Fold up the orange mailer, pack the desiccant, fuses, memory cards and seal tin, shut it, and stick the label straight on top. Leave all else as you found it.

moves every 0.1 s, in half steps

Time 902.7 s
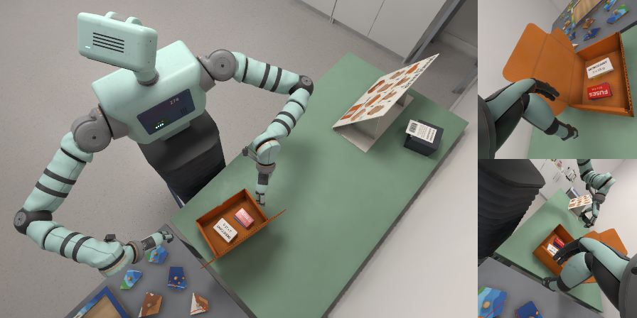C565 R423736281500600500584500555036t512515604i518564605m503564605e338695295 L511739326510599497517501599066t512500604i518422605m503421605e548702414

hold
hold
hold
hold
hold
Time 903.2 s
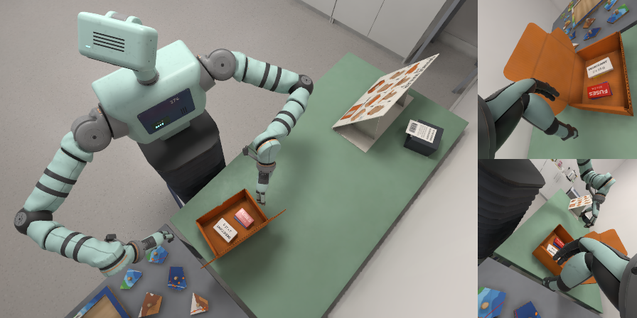C565 R423736282500600500584500555036t512515604i518564605m503564605e338695294 L511739326510599497517501599066t512500604i518422605m503421605e548702414

R511494499497492500500 L503494500500516497500t500496500i500504500m500503500
R523492499496482499500 L507490498500530497500t500491500i500510500m500509500
R527490497496480499500 L508488497500534497500t500488500i500513500m500512500
R527490497496480499500 L508488497501534496500t500488500i500510500m500511500
R527490497494480497500 L508488497501536496500t500495500i500503500m500501500
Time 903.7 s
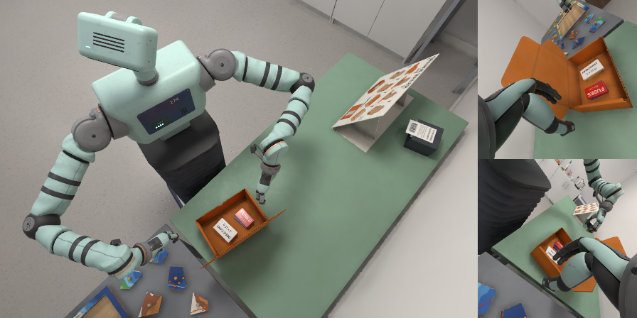C565 R428735280501600497575501566036t512515604i518564605m503564605e345697291 L512737325512599495540499591044t513490605i518433605m503432605e549699414

R527490497494480497500 L507488498501536496500t501500500i500501500m500501500
R524490497494480500500 L507488498501534496500t500501500m500501500
R524490497494480500500 L508488497501534496500t500494499i500505499m500504499
R527490497494480497500 L508488497500536497500t500498500i500502500m500502500
R527490497494480497500 L508488497500536497500t500496500i500503500m500502500
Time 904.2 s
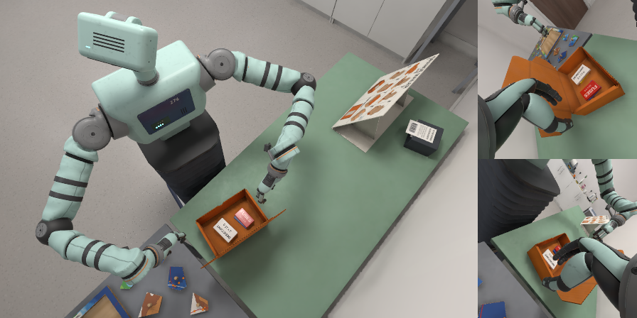C565 R436733278503600492560504580036t512515604i518564605m503564605e356697287 L515735323514599491569497572037t513485604i518437605m503435605e549697411

R524490497496480499500 L508490497501534496500t500490499i500506500m500504500
R524490497496480499500 L506490497501534496500t500500501i500499500m500501500
R525492496494480497500 L506488497501534496500t500502500
R525492496493480499500 L508490497501536496500
R525490496493480499500 L510490495501536496500
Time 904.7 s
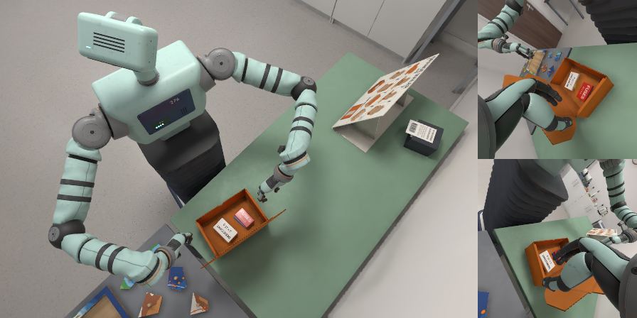C565 R443732277506599489544507590036t512515604i518564605m503564605e366696284 L517733322514598488589493545036t513485605i518436605m503436605e548695406

R527490494494480497500 L508490494501534496500
R525492493496480499500 L510490492501534496500
R525492490496482499500 L508490491501534496500
R526492489494482497500 L509490490500534494500
R528494487493480499500 L509490490500534494500
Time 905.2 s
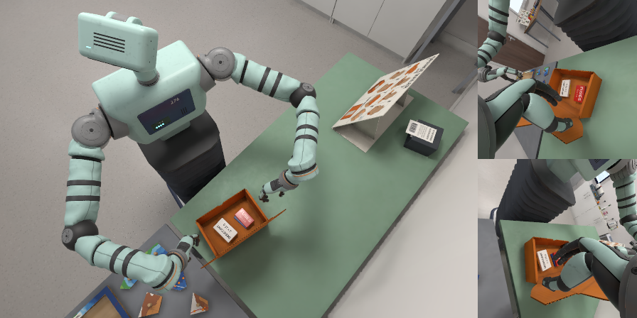C565 R451730274510599486526511596036t512515604i518564605m503564605e377695283 L520731319513598484599489513037t513486604i518436605m503436605e546694397

R527494482493480499500 L511490485501534496500
R527496479496482499500 L513492482503534494500
R526498477496484499500 L514496475503534494500
R523498475496486499500 L517498467501536496500
R521498473496488499500 L519498461500536494500
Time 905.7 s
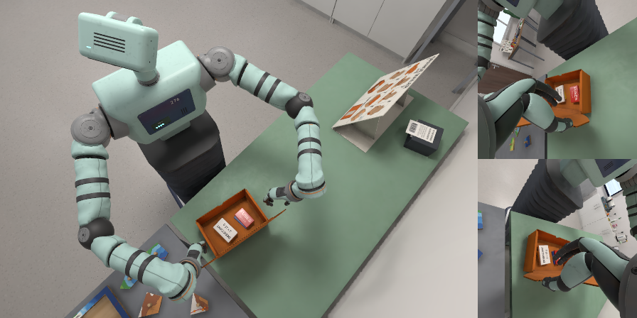C565 R459730267513598485509514599036t512515604i518564605m503564605e390692284 L524730312510598481597486479037t513486604i518436605m503436605e541690384

R520498478496488499500 L518498459500532494500
R511496488496492499500 L510498477501518496500
L501496496500506497500
R497496503
L499496504
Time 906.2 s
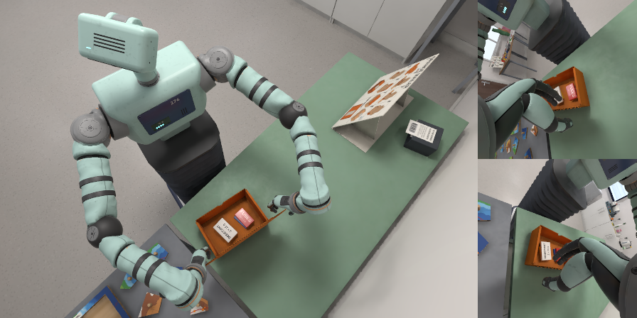C565 R462730263515598483504516599036t512515604i518564605m503564605e396691285 L527730306509598480592484464037t513486604i518436605m503436605e535688375

hold
R500500503t501503500i500497500m500498500 L499500501t500497500i500502500m500503500
R500510503t501505500i500495500m500496500 L497512503t500495500i500504500m500505500
R496522504i500495500m500496500 L497522506500498500500t500495500i500504500
R495526506t500505500i500495500m500496500 L496526507t500496500i500504500m500505500
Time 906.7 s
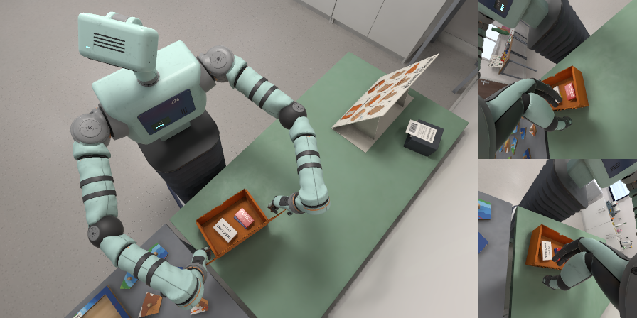C565 R462733263515597483504516599029t513518604i518560605m503561605e396692285 L527733306510598480592484464030t513482604i518439605m503440605e535690376

R497524506t500504500i500495500m500496500 L496526507499498499500t500496500i500504500m500505500
R499516504t500504500i500495500m500496500 L497518506t500496500i500504500m500505500
R499508504t500504500i500494500m500496500 L499506504t500496500i500504500m500505500
R497504503t500504500i500494500m500496500 L497502503t500496500i500504500m500505500
R497502503t500504500i500494500m500496500 L499502501t500496500i500504500m500505500
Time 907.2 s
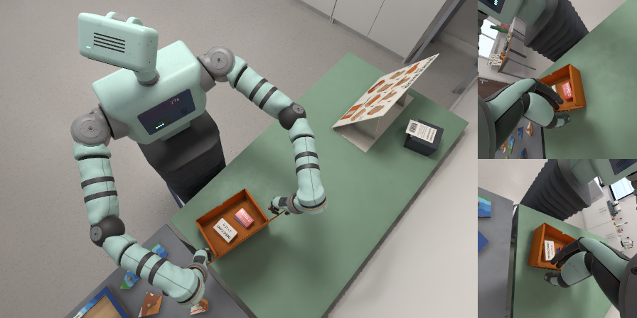C565 R461738264515597483504516599017t513524604i518552606m503555605e395695286 L527738307510597480592483465019t513477604i518445605m503447605e535693377

R497502503t500504500i500494500m500496500 L499502501t500496500i500504500m500503500
R499502504t500504500i500494500m500496500 L499502504t500496500i500504500m500499500
R499502504t500504500i500494500m500496500 L499504504t500501500i500504500
R499502501t500501500m501500500 L499504501i500504500
R499502501t501507498i500496498m500499499 L499502501i500504500
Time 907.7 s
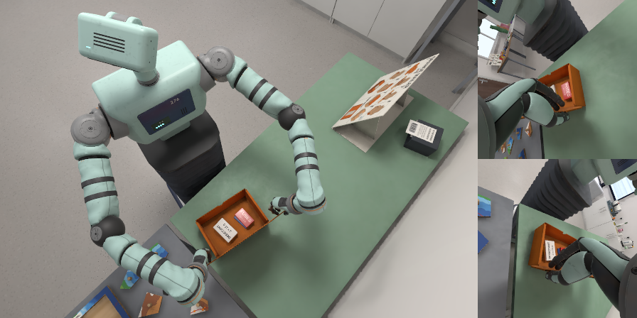C565 R461739264515597483504516599008t512527605i518544606m503551605e395696286 L527739307510597480592483465013t513475605i518450605m503447605e535694377

R499502501t502513495i499493496m500497498 L497502503t500501500i500505500
Rt502516494i499493495m500495498 Li500505500
R497500503t502513495m500494498 Li500505500
Rt502512496i500493497m500493498 Lt500496499i500502499m500502499
Lt501489498i500505498m500504499
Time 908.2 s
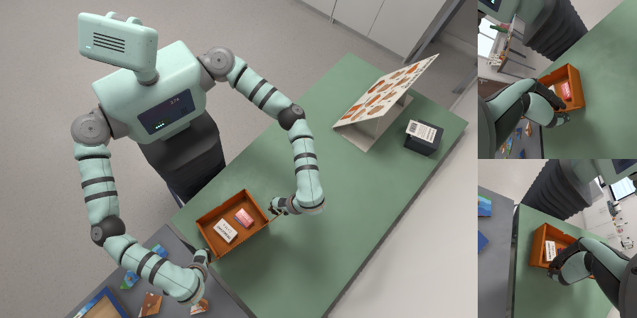C565 R461740264515597483504516599003t512531603i517542603m503552605e395697286 L526740307510597480592483465011t513475604i518457605m503448605e535694377

Lt500495500i500502500m500505500
R499498504499504499500 L497496503499498501500t500501500i500500501m501500500
R492498515498514493500 L488498513493488502500t501495499i500502499m500502499
R486498528498526487500 L477498525490478502500t501488496i499506497m500503498
R482498535499532486500 L469496531486472504500t502484494i499508495m500504498
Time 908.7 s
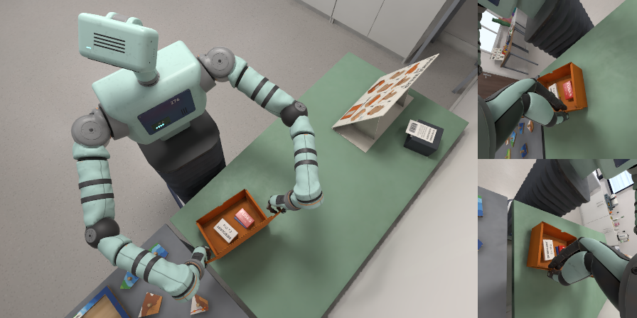C565 R460740267517597481515517597002t511531603i518540603m503551605e388700285 L524740310511597477595483474005t513472604i517461604m504450605e539697383

R485500538501530484500t504513495i499495498m500493497 L469498528483468507500i499505497
R490500532501524484500 L474498523486474506500t502484495i499507497m500505499
R496500526501520487500 L478498515489480506500
R497500521502518489500t503515495m501497499 L481500509492482506500
R497502521502516489500 L481500509492484506500i501508496
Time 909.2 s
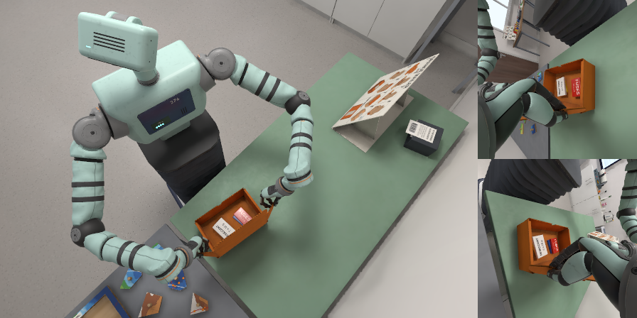C565 R457740274524594476538514591000t512530604i517540604m503546603e374707287 L518740315514594468599485499001t512471604i516461604m503454604e543703397

R498502520501516490500 L481500507490484505500
R500502518502516491500 L482500505492484506500
R502502518504516490500 L482500505493484507500
R502502518504516490500 L483500504493484507500t501484494i497507497m500499500
R504502517505516491500 L483500501493484507500t501485494m500501499
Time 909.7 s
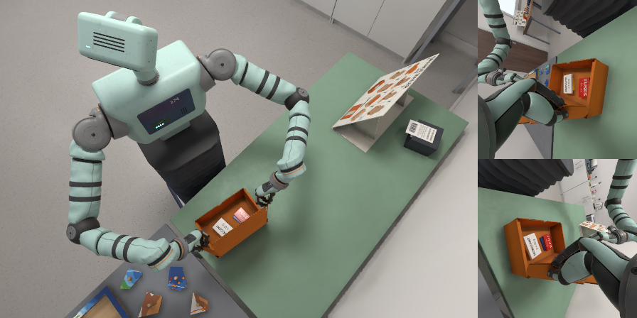C565 R457740279528592474552509585000t512531604i517541604m504546603e367712290 L514741316514592464599491514000t513470604i520461604m503455604e544707404

R506502514507516493500 L483500498495484509500
R508502512507514493500t502512496i500493497 L484500497495484509500
R508502512505514494500 L484500497496484507500
R509502511505516494500 L486500495496484507500
R510502509507516493500 L487500494496484510500t501487495i498510495
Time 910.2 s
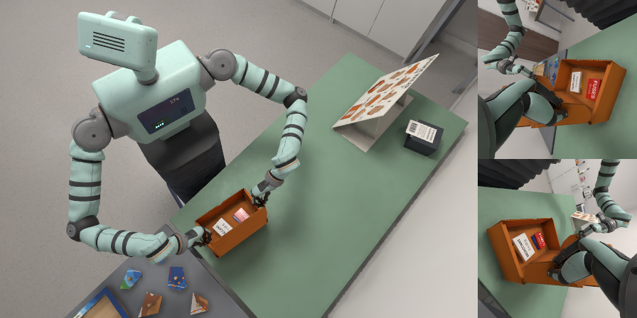C565 R459741282530592474564501577000t513531604i518542604m504545603e365715292 L510741316513591462595499530000t513469604i519459605m503456603e543711407

R509502511507516493500 L487500494496484510500
R510502509507516493500 L485500492495484509500
R515502511507520490500e501528517 L485500489493480510500
R516502512508524488500 L482498487494476513500
R512502508507516493500 L487500491495484509500
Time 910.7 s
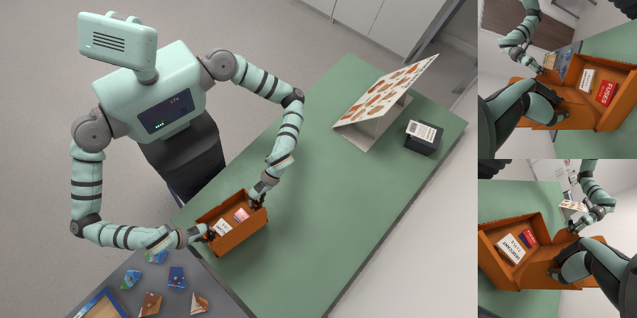C565 R463741285534591474578489562000t514532604i518542605m504545603e363721296 L506741314511591459586512549000t515471604i522461604m503456603e541715410

L494500495
hold
Rt499511496i499491496
R499502501499500499500 L497502500
R493508510491498495500 L490506508494500495500t500484494
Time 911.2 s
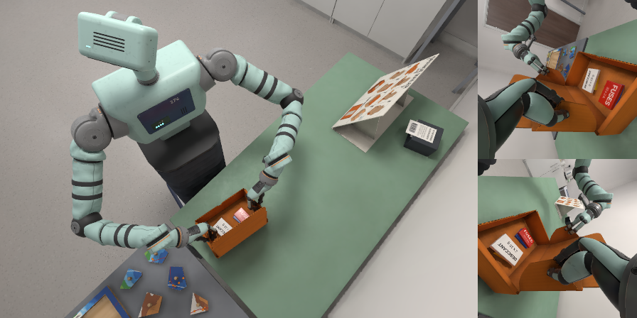C565 R463741286535590473579487560000t513532604i517543605m504545603e363722296 L505741313511590457585513551000t515471604i522460604m503456603e541716410

R487514518482498490500 L482514516485498487500
R481520524477498484500 L477520525476500481500
R480526528472498480500 L477526528472502480500
R480530528468500479500 L479530527471500479500
R482532526468500479500 L480532525469500478500e452560559
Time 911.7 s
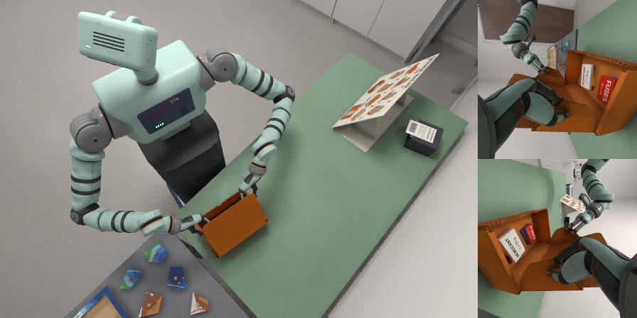C565 R459747292549573453577490563000t513532603i517543605m504545603e353732308 L500746320526573437587511549000t515471604i522460605m503456603e536726422

R483534525468500479500 L481534524469502478500e445558561
R486536522468498479500e469544579 L483536522470502476500e448548558
R488530516472498486500 L488532519476502479500e460534545
R489524509478498491500 L494526513484502482500
R490522508480498493500 L496522510488502484500
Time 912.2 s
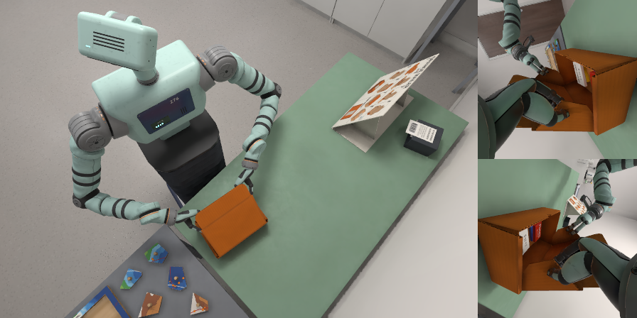C565 R455754296559552438575495567000t513532604i517543605m504545603e345741325 L498754324537551422589505545000t515471604i522460605m503456603e524737436

R492520506480498493500 L495522509488502484500
R492522506481498494500 L495524509488502484500
R492522506481498494500 L498524509488502484500
R492520506481498494500 L498524509488502484500t501485495i494511495
R493520505481498494500 L498522509489502485500
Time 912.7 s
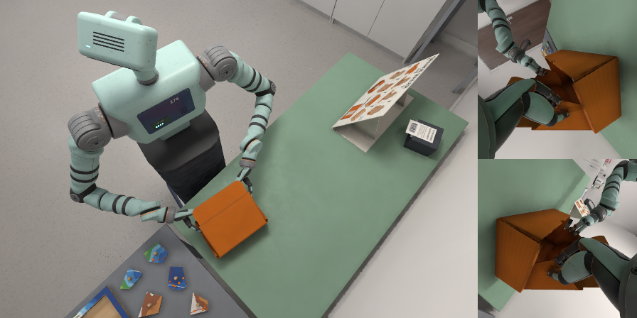C565 R453759297563536431573503568000t513532604i517543605m504545603e340742331 L497759327542535416590498544000t515470604i521460605m503456603e518740443

L499514504
R497502503
hold
hold
Lt501489496i497509496
L501500501t500496499i499503499
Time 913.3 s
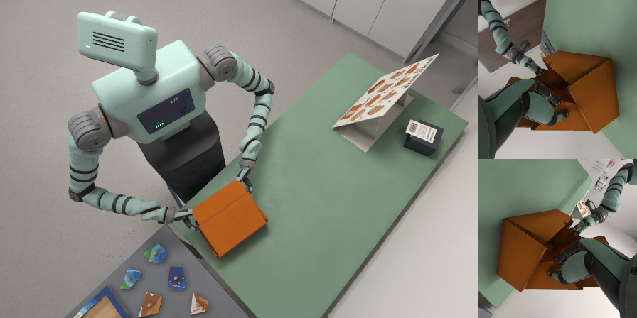C565 R453760297563533430573504568000t513532604i517543605m504545603e339741332 L497760327542533416590497543000t515470604i520459605m503456603e517740444

L503500503499500499500t500501500i500499500m500499500
L498498509500500500500t500501500m500498500
Rt499511496i499489495m500499500 L475492540505498507500t500502500i500498500m500497500
L461486573511496515500t500502500i500497501m500497500
L496480582517496520500t500505500i501492500m500494501
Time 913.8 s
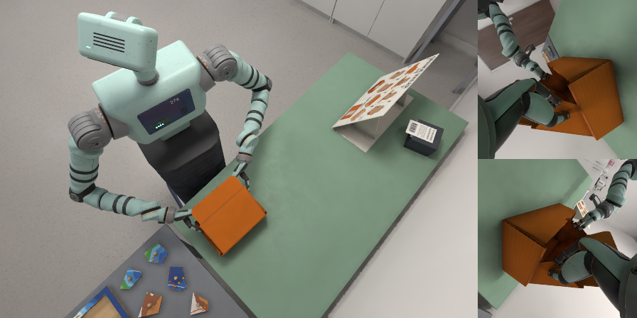C565 R453760297563534430573504568000t512533603i516544605m504545603e340741332 L493759335541539418589500545006t515473604i521456606m503453603e514740452

L543476571521494524500t499507500i499487499m500491502
Rt503510496i501486494 L569464540524494524500t499505500i496489496m500493501e575420522
R497500489t503506498 L573450509528494523500t499501500i495498494m500502498e584420487
Ri501478493 L564436477532492521500t499500500i495509495m501513497e589426449
L553424456532490518500i495518496e588428420
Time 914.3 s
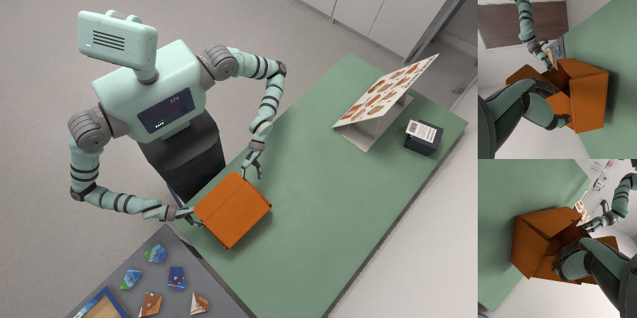C565 R454759299564533431573503569000t514545599i519558608m504557607e340742332 L506750342534566433585508551044t514478604i520422604m503421607e531723451

L543422450533490517500i495524497m501525496e577428408
R487506488497502503500 L531428450533490517500i496527497m501530495
L502448453533488511500i497530497m500534494
L474468457534484507500i497533496m500537492
L455482457533484505500i498532494m500536489
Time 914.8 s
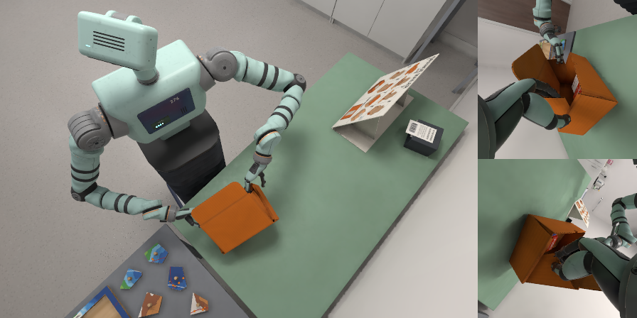C565 R455759298564532430573502568000t515544600i521558608m504552606e341742333 L506738328531587462579498561033t513478604i517435605m504430607e544711421

R487506494 L445488456534484504500i499527494m500534487
L441490455536484502500i501519494m500526488
Rt498507497i496481494m499499500 L438496455534486501500i501510497m501517491
Rt497508496i496485494m500499499 L436506464526490502500i501493503
Ri497487495 L438514476514494502500i501485506m500492505
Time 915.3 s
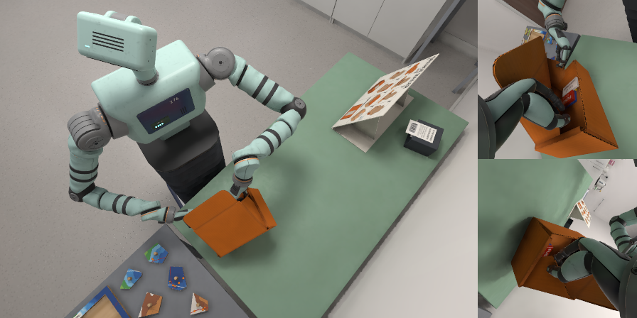C565 R453760297563533430573503568000t517536603i520550607m504545604e339741332 L491738318533594492572481567003t513478604i517461599m504464594e539705389

L461508489i501484506m498485509
Rt497512495 Lm499483509e491510489
Rt496511496 L500498503m500486506
L500498503500500500500
Li500499500
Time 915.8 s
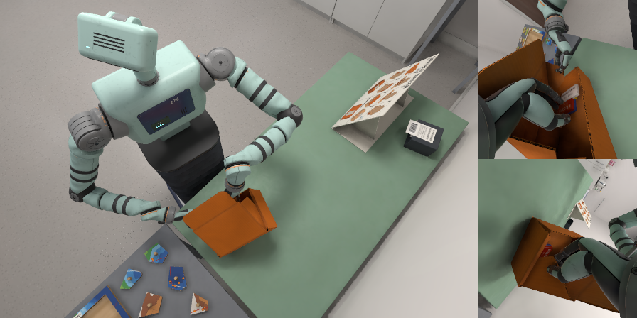C565 R453760297563533430573504568000t517536603i519549607m504544603e339741332 L485740316532595496571479567021t513478604i518444605m503445604e536706385

hold
Li500499500
Rt495511494i499488496 Lt499506502i500491501m500496501
Lt499523501i500475499m500483501
Lt499540494i500459492m500467498
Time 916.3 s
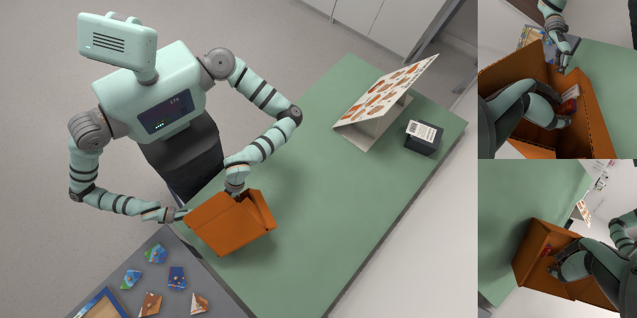C565 R453760297563533430573504568000t517536602i519550607m504544603e339741332 L485740316532595496571479567036t512485606i518435606m503439606e536706385

Lt500544486i500457485m500455489
Lt500533484i500470486m500461485
Li500484489
Rt494511495i499489496 Lt501507494
Lt501503497i500497498m500495496
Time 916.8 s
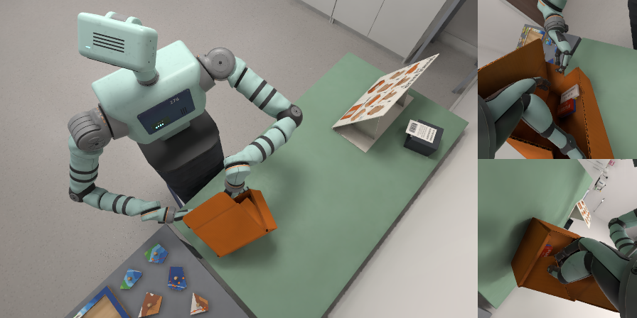C565 R453760297563533430573504568000t517536602i519550607m504544603e339741332 L485740316532595497571478567081t512530590i518391590m503392593e536706385

L501496501m500496497
R503496503 L504498504497500503500
R504496504500502500500 L509500505497500506500m500497497
R510494507500504500500 L516504509496500510500
R515492508500504503500 L523510513494500516500m499498498
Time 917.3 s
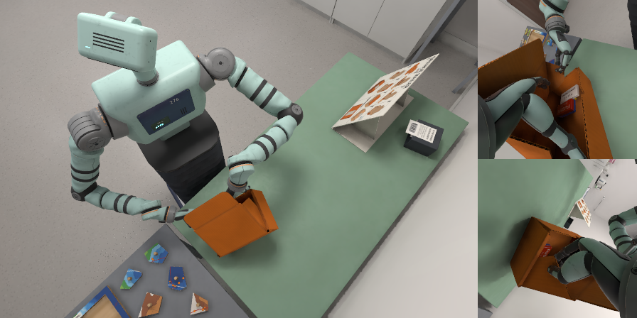C565 R454760297562533429574503567000t516536602i519550607m504544603e341743334 L487741317528596495572482567081t513531589i518390590m504389590e537708389

R519490512500506503500 L532516515491500519500
R522490512501508501500 L536522517490498523500
R525490511501510501500 L539526519490498526500m499500500
R526490513503512503500t496512495i498489497e551530551 L541530518489500527500
R526492513503510503500e552526550 L539534516489500527500m499501501
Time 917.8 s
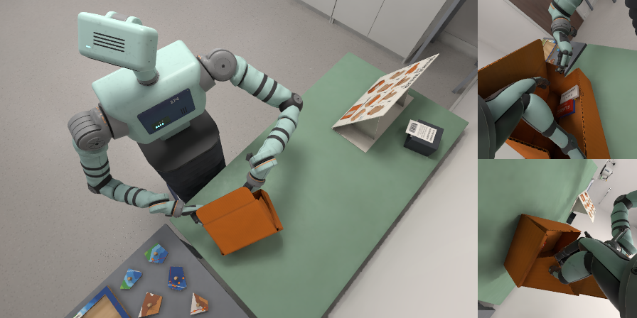C565 R460758299557535425579503562000t514537602i519550607m504545603e352751344 L495747320509599487573502568081t513531589i518390590m504388589e540717407

R526494513501510501500e549522544 L536536517489500525500
R525496514500510503500 L532536515489500525500m500501501
R522498512501510501500 L528534514490498523500
R518498510501508501500t500509496i500491497 L522530512491498519500
R513498509501506501500t501507497i500492497m500496498e522504512 L515524508494500516500
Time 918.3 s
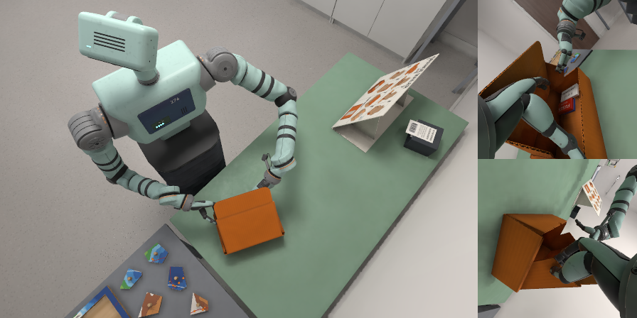C565 R467757303548537421585503553000t511538602i518548607m504548604e364755355 L504758324483596476569529567081t513531589i518390590m503389591e536725420

R510498507t501509496m500495498e510500498 L509516505495500512500
R506498503500502500500t501510496e505500494 L506510503497500506500
Rt501512494i499493498e501500496 L501504501
Rm500495498 L499500501500500500500
hold
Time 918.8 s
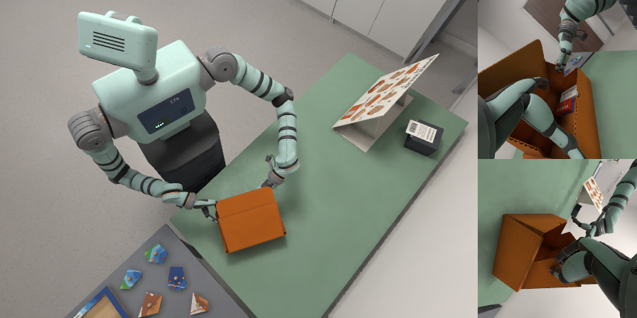C565 R469757303547538420586503552000t512538601i518548607m504547604e365755354 L506761325478594474567534566081t513531589i518390590m503389591e534728422

Ri499492497
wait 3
L497498500
Rt502512495m500494497
hold
hold
R501484496513500504500e510498474 L485504481495504488500
R504470490524500506500e517496448 L471512460492508474500
R503468484527500509500e524494446 L466516454493510469500
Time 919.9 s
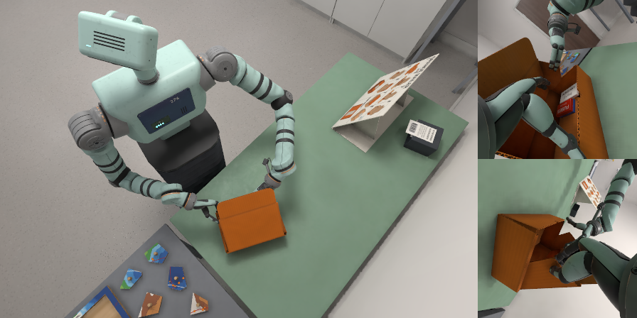C565 R469754303546546424585501552000t512538602i518548606m504547604e366755349 L503763320486595471572530563081t513531589i518390590m503389591e533729417

R502470483525500509500 L465518455494508471500
R502478491514500505500 L459526455500502473500t499500500
L454536458510494477500
L456540468519488485500e464514441
L461542478524484492500
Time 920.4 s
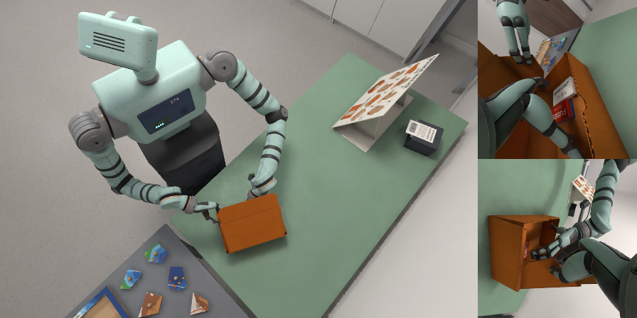C565 R470751300544556430585498552000t512538602i518548606m504547604e370754343 L493773309507597478576509564081t512531589i518390590m503389591e526732402

L472538486517486496500
L485532492507492498500
L491524498
L497520500
L507510504
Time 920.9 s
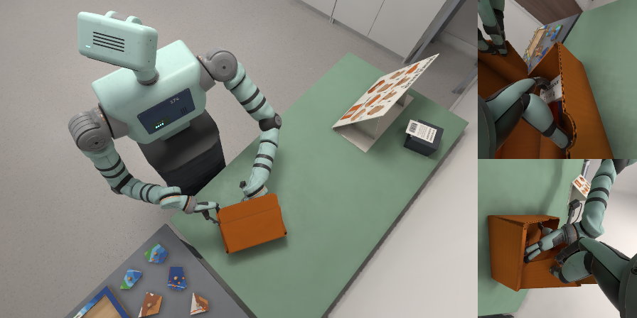C565 R470751300544556430585498552000t512538602i518548606m504548604e370754343 L489782306510599486572502570081t512531589i518390590m503389591e521734397

Rt503512494i499491497m500493496 L516500506
L522498509
L523498507i500502501
L522498509
L520496507
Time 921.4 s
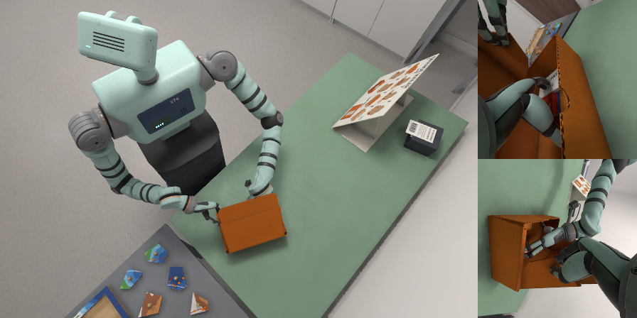C565 R470751300544556430585498552000t513538601i518548606m503547604e370754343 L494782308510599486572503570081t512531589i518389589m503389590e523733399

L507484507
L494472503
L493478502
hold
Li500499500
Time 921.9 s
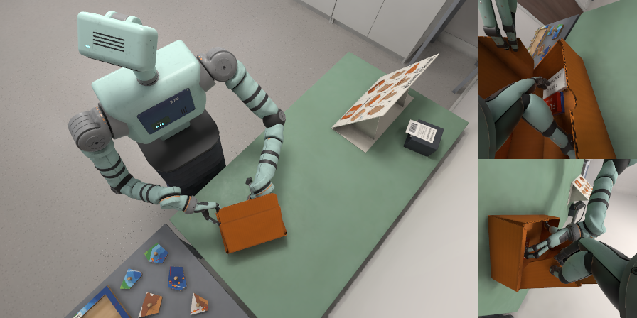C565 R470751300544556430585498552000t513538601i518548606m503547604e370754343 L495778308510598486572502570081t512531589i518391590m503389591e525732400

hold
L497500500
L484508497
L476516494500502500500
L480516495
L491512498
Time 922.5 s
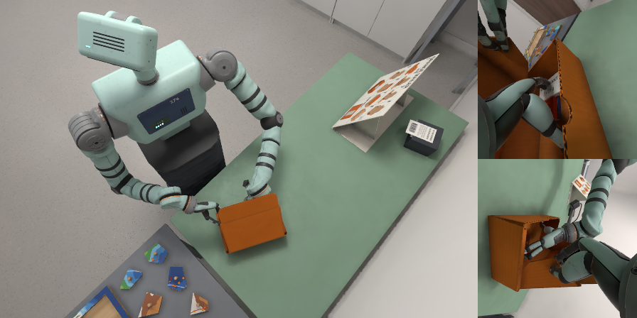C565 R470751300544556430585498552000t513538601i518548606m503547604e370754343 L491782307510599486572502569081t512531589i518389590m503389591e522734398

L497512500
L499514501i500501500
R499498501 L507512504
L519510506m501503502
L525506509i501504503m501504504
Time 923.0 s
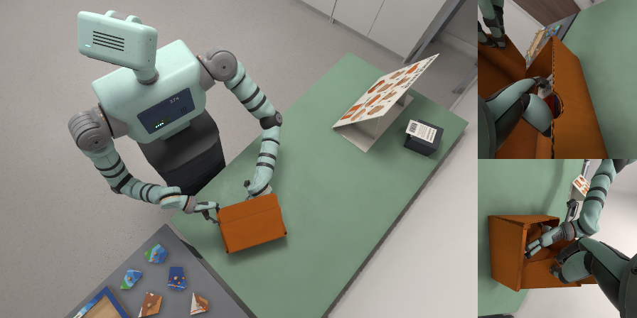C565 R470751301544556430585498552000t513538601i518548606m503547604e370754343 L492783307508598484572505569081t512531589i517387587m503385588e522734399

L529504510m501507505
L529506510i501506505
L526506510i501507505m500509505
Rt502506498i500493498m501495498 L517506508i500508506m500510506
Rt502507497 L509506505i500508506m500511506
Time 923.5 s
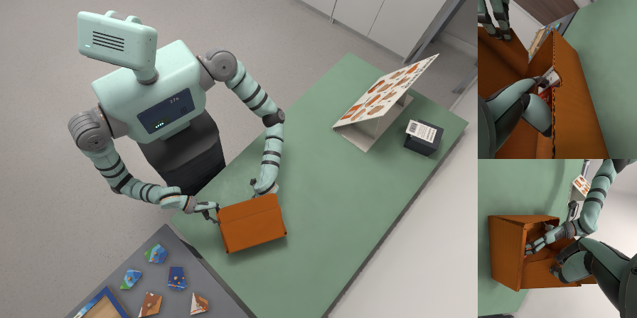C565 R470751301544556430585498552000t513538601i518548607m503548604e370754343 L498783309508598484573505569081t512531589i518387587m504385588e524733401

Rt502509496 Li500508506m500511506
Rt502511495i499492497m500493497 Li500509506m500512506
R497498500501500499500t502512494 L503506503t500497502i500509506m500510506
R499496499504494496500 L503494500t500492507i500511509m500511509
R497494497508488494500i500491497 L501484496507498495500t500489509i500514511m501513510
